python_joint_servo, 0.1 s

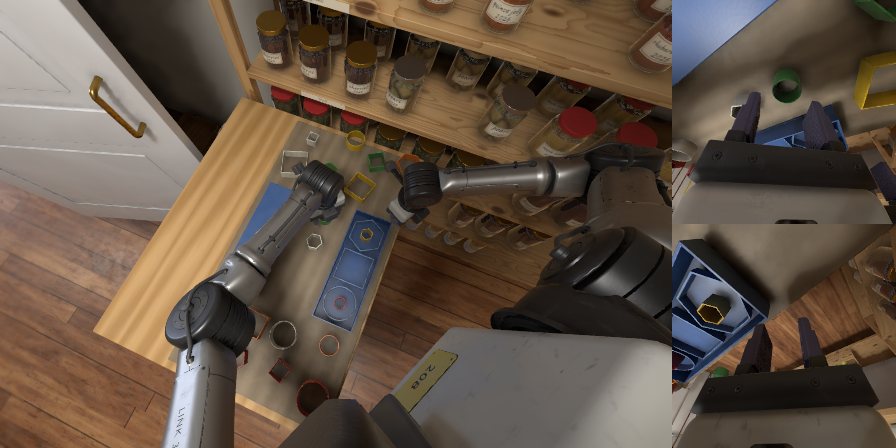R joints -6 62 -32 127 44 -80 53, 274 -338 93, 0 0 -100, -8 -100 0, 35. L joints 53 -14 -88 61 53 -82 62, 419 -193 81, 0 0 -100, -26 -97 0, 54. Torso joints 535. Base. Camera 199 -35 795, 23 -21 -95, -67 -74 0
right.servo_j([-0.112, 1.090, -0.559, 2.221, 0.770, -1.400, 0.917])
right.gripper.move(0.035)
left.servo_j([0.920, -0.247, -1.543, 1.059, 0.928, -1.436, 1.084])
left.gripper.move(0.054)
torso.move(0.535)
base.move(0.000, 0.000, 0.000)

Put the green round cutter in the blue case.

right.servo_j([-0.113, 1.090, -0.558, 2.221, 0.771, -1.399, 0.917])
left.servo_j([0.912, -0.268, -1.545, 1.002, 0.920, -1.409, 1.058])
